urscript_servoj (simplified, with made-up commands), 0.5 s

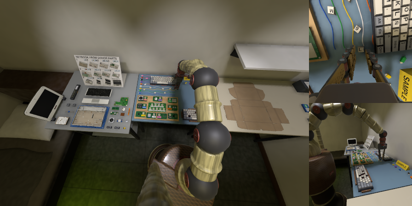R joints -25 45 27 59 0 50 -83, 692 309 48, -1 0 -100, 95 31 -1, 26. Torso joints 249. Base. Camera 37 225 919, 40 20 -90, 46 -89 0
servoj([-0.4350, 0.7863, 0.4682, 1.0226, 0.0034, 0.8646, -1.4517])
rq_move(205)
set_torso([0.249])
set_base([0.000, 0.000, 0.0000])

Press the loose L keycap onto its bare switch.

servoj([-0.4348, 0.7886, 0.4736, 1.0242, 0.0056, 0.8469, -1.4469])
set_base([0.000, 0.000, -0.0001])
